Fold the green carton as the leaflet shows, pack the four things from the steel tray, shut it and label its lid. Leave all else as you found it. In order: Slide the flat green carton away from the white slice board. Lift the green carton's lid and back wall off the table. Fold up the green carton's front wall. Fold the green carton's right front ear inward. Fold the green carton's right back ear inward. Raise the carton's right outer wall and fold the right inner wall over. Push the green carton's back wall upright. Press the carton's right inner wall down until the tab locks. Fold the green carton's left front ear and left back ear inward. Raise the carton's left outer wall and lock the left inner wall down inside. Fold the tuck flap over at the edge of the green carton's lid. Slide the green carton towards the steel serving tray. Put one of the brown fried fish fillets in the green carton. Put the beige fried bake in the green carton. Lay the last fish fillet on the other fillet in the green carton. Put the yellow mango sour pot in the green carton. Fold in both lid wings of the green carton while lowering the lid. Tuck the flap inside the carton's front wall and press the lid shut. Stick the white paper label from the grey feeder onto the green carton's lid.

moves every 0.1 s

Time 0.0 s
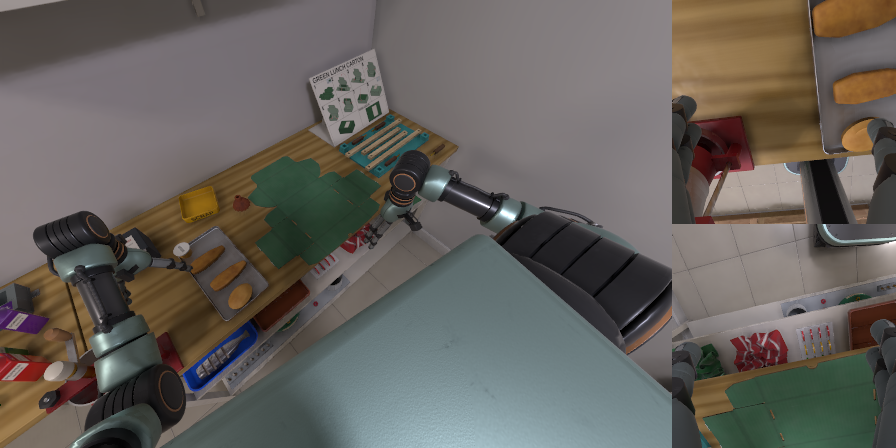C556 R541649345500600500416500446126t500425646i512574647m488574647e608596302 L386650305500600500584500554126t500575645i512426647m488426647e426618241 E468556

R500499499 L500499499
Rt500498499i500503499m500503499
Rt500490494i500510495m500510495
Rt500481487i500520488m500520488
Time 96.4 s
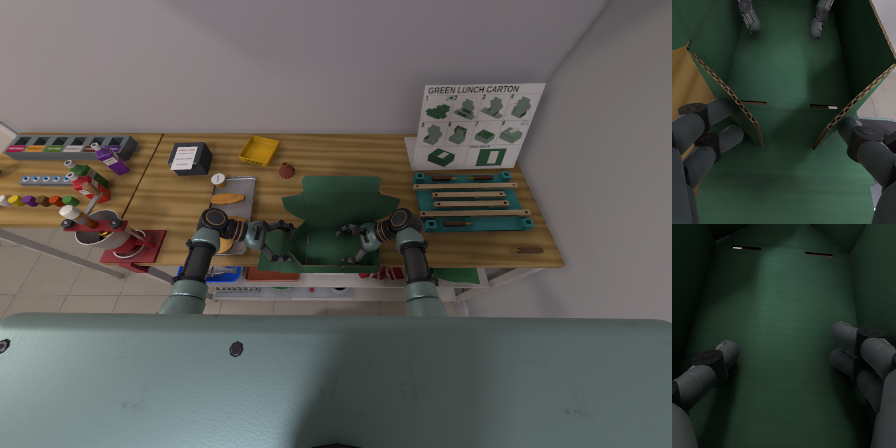C562 R508685329428570500490491599070t500457645i512543647m488544646e552628252 L465679328582557501501500400077t500551645i512454647m488460646e423626251 E501562

L529501500t500502500i500498500m500499500
L530501500t500505500i500495500m500497500
L530501501t500506500i500494500m500495500
L530502501t500507500i500493500m500490500
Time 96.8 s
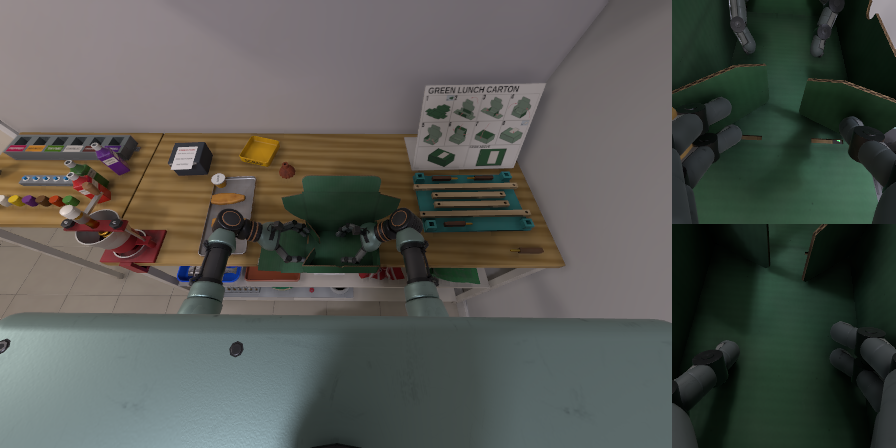C562 R508685329428570500490491599070t500457645i512543647m488544646e552628252 L476680328582557500501500400082t500553645i512452647m488458646e432628251 E501562

L530501501i500492500m500490500
L529501501i500492500
L518501501i500493499m500496500
L505501501t500491500i500501499m500505500
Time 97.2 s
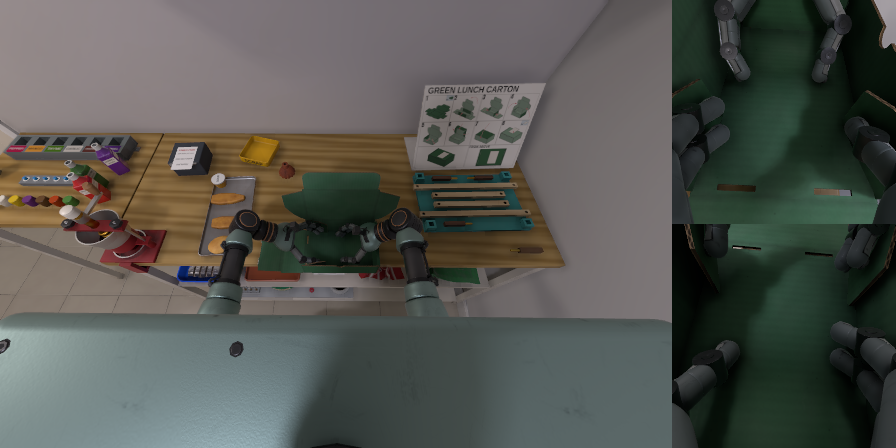C562 R507685329428570500490491599070t500457645i512543647m488544646e552628252 L486680328582557501501500400093t500557645i512446647m488449646e439629250 E501562

L486500502t500483500i500509499m500513500
L471500502t500486500i500511500
L461499501t500492500i500512500m500512500
L456498501i500512500m500510500
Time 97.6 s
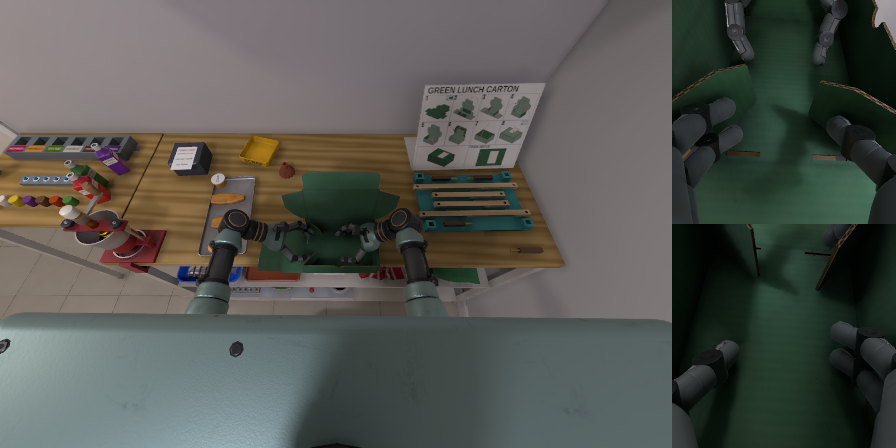C562 R507685329428569499490491599070t500457645i512543647m488544646e552628252 L477680328582557501501500400066t500542646i512457647m488461646e432628251 E501562

L452496501t500498500i500512500m500505500
L448495499501499501500t500495500i500505500m500505500
L455495491505496503500i500505500
L464496483508492506500t500495500i500502500m500502500
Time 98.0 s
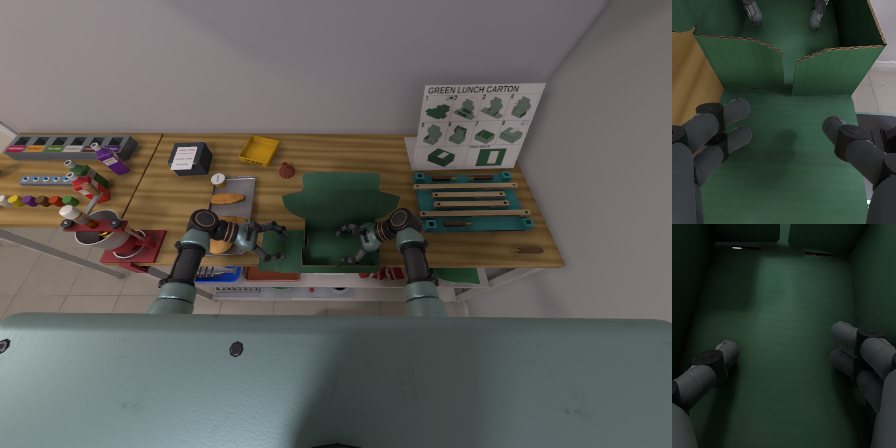C562 R507685328428570499490491599071t500456645i512543647m488544646e552628251 L456678326581559505503503400055t500538646i512466647m488467647e416624247 E501562

L477497477511489507500t500495500
L484497476512488508500t500495499i500504499m500504499
L487498476512489508500t500486497i500511498m500511498
L487498476512489508500t500496500i500503500m500503500
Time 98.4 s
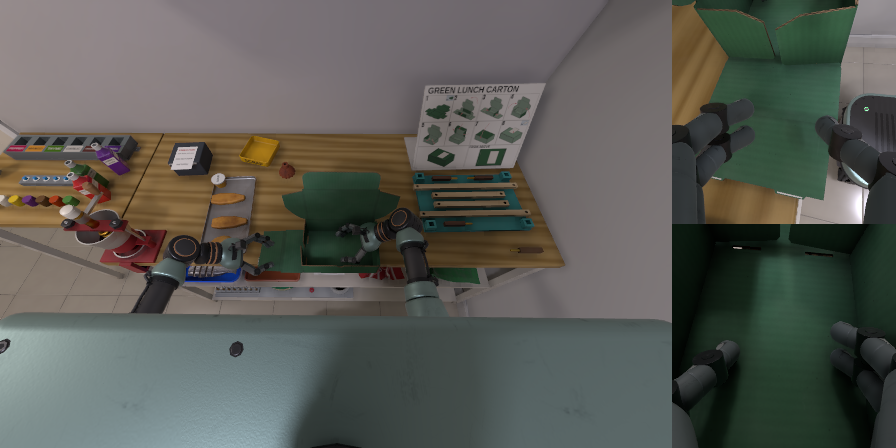C562 R507685329428570500490491599070t500457645i512543647m488544646e552628252 L448677317571565527518520404043t500531645i512471646m488471646e404618225 E501562

L488499476512488508500t500502501i500497501m500497501
L489499478512488508500i500494501
L491503481512488508500
L493509486513488509500
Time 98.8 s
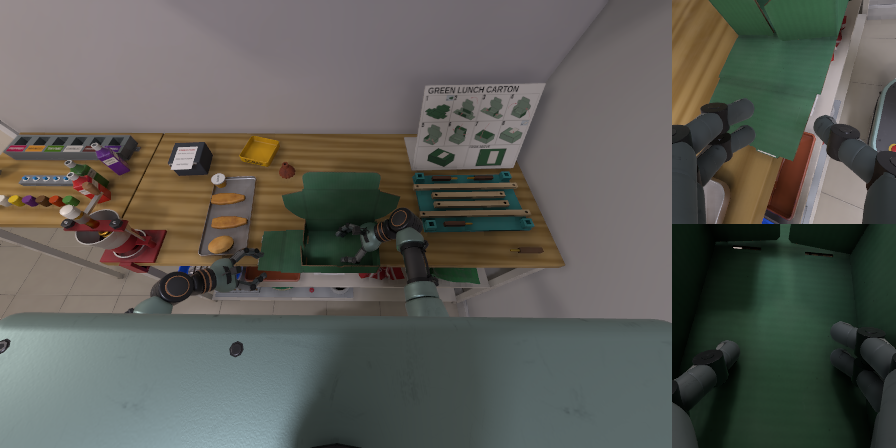C562 R508685329428570500490491599070t500457645i512543647m488545646e552628252 L443677308556566549530539413046t500532646i512469647m488469647e398607207 E501562

L496517493513488508500
L499523498512488508500
L501527500512488508500
L502525501511489508500
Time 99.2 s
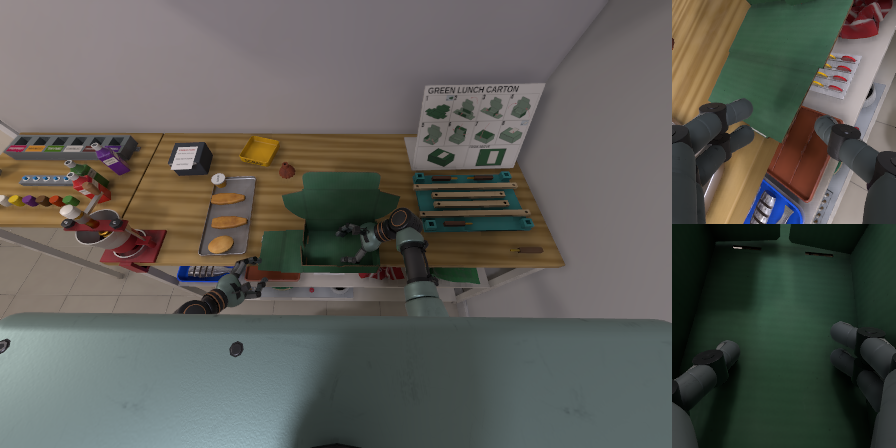C562 R507685329428570500490491599070t500457645i512543647m488545647e552628252 L441685306539561569538558428047t500533646i512468647m488469647e413610198 E501562

L501517501507493506500
hold
L500502501
L500501501
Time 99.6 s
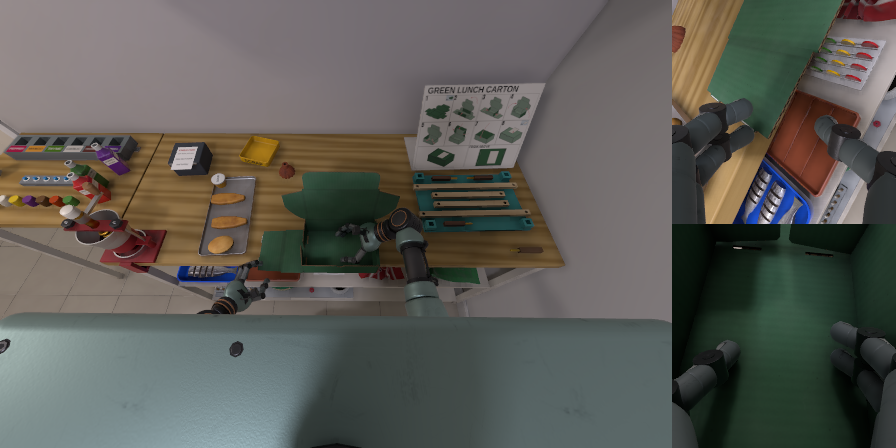C562 R507685329428570500490491599070t500457645i512543647m488545647e552628252 L441689306531558575539565434047t500533646i512468647m488469647e420612196 E501562

hold
hold
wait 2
L501500502
hold
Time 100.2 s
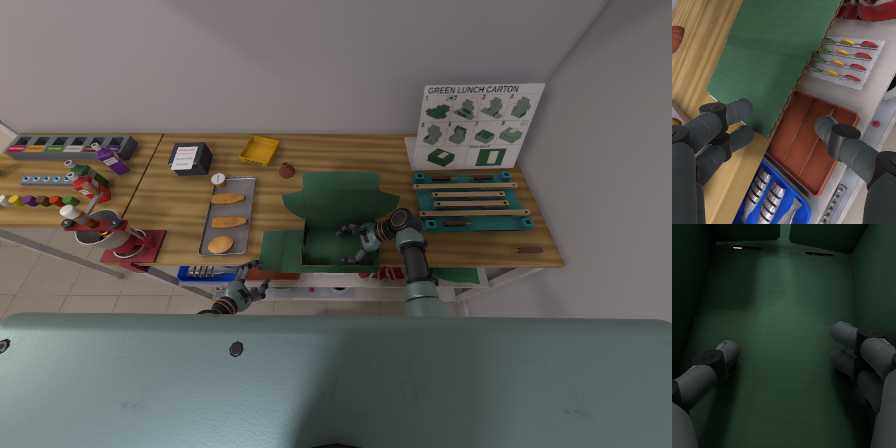C562 R507685329428570500490491599070t500457645i512543647m488545647e552628252 L441689306531558575539565434047t500533646i512468647m488469647e420612196 E501562

hold
hold
L500500511500499500500
L500501521
L500501526
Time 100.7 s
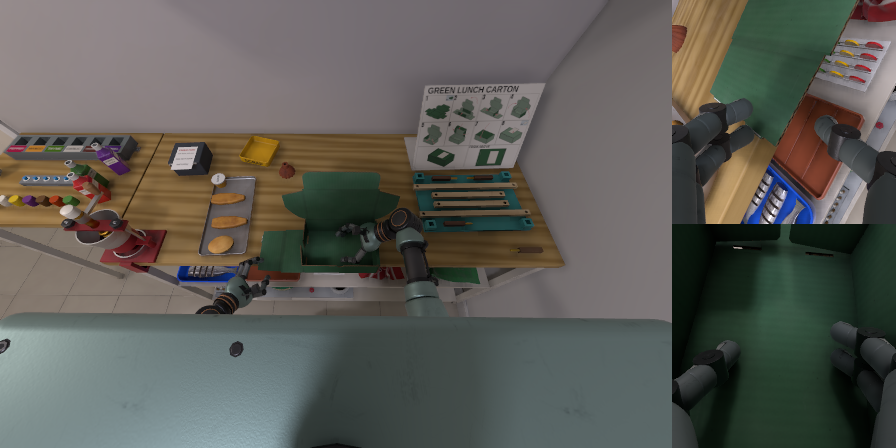C562 R507685329428570500490491599070t500457645i512543647m488545647e552628252 L441689310530558576539565435047t500533646i512468647m488469647e421614199 E501562

L499498524499499499500
L498488516496496494500
L497477507492493489500
L498474502490492486500
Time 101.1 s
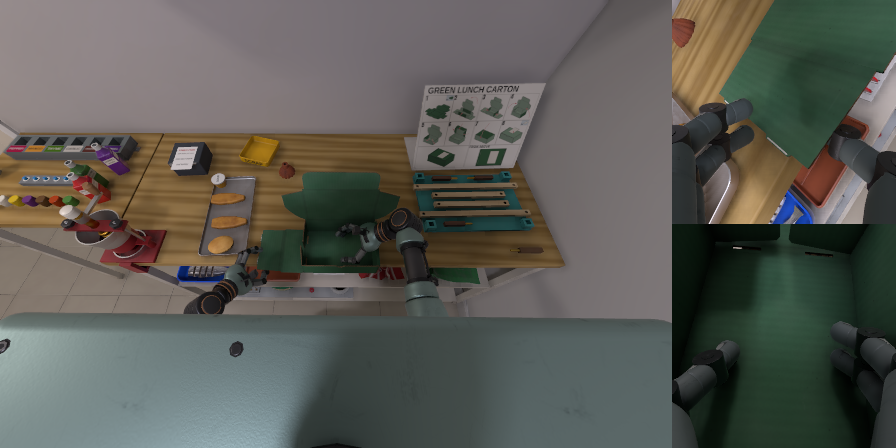C562 R507685329428570500490491599070t500457645i512543647m488545646e552628252 L441685316531560574548557433048t500533646i512468647m488469647e418615202 E501562

L500476502491491486500
L503478502491490486500t500499500
L505479502490491486500
L508478503490491485500t500497499
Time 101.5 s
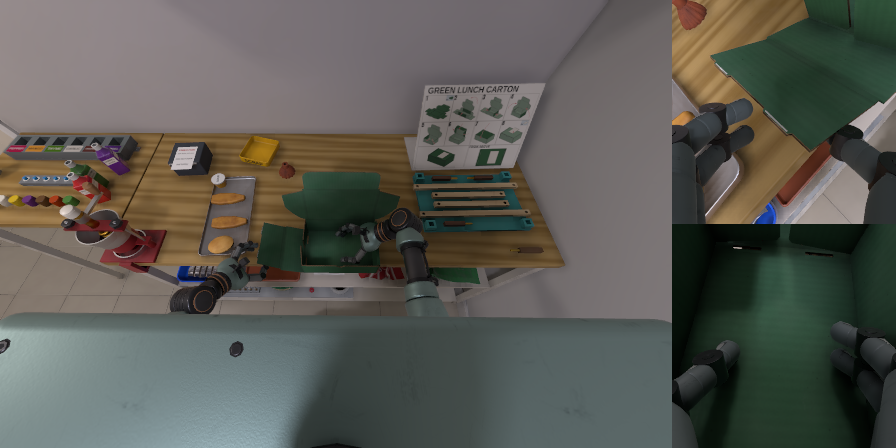C562 R507685329428570500490491599070t500457645i512543647m488545647e552628252 L442675316534563570566537434050t500535646i512468647m488469647e411612202 E501562

L511478505490492486500t500496499
L516475506489492486500
L517475507489493486500t500495499
L512484505493495491500
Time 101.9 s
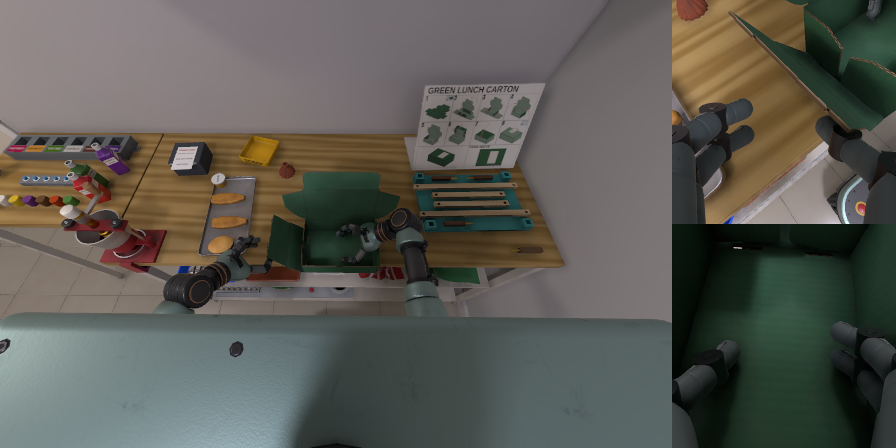C562 R507685329428570500490491599070t500457645i512543647m488545647e552628252 L447666318539565565578513439047t500532645i512468647m488469647e409612204 E501562

Lt500497500
Lt500499500
hold
L502499502499500499500
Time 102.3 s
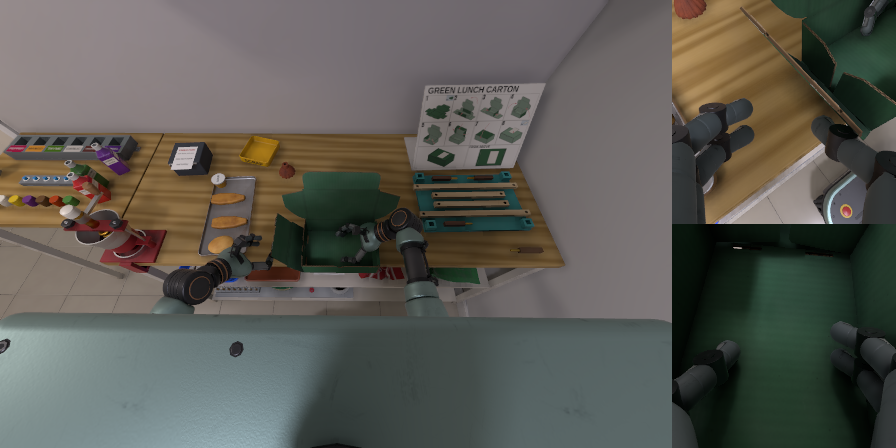C562 R507685329428570500490491599070t500457645i512543647m488545646e552628252 L449664318540566564580509440045t500530645i512468647m488469647e410613204 E501562

L512494504496498495500t500501501
L523488506492495491500t500502501
L531487510491494490500t500502501
L534490513491495491500t500502500
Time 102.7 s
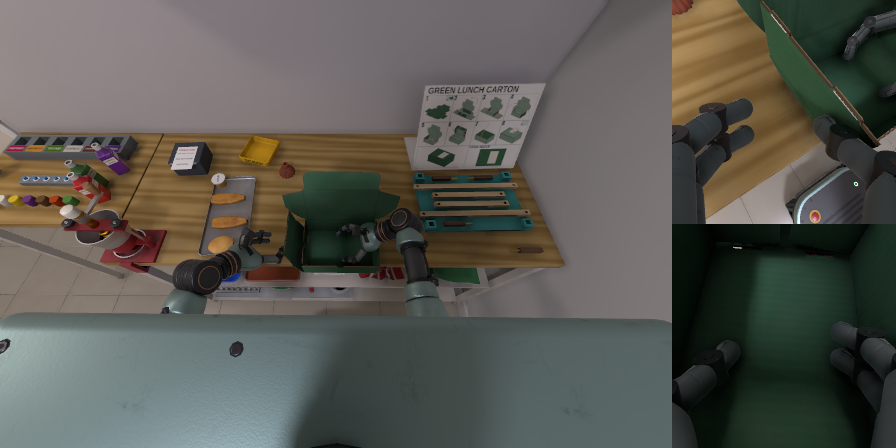C562 R508685329428570500490491599070t500457645i512543647m488545646e552628252 L459660321544567560583494445046t500531646i512468647m488469647e419618207 E501562

L534493515492496492500t500502500
L532495514493497494500
L521498510496498496500t500502500
hold
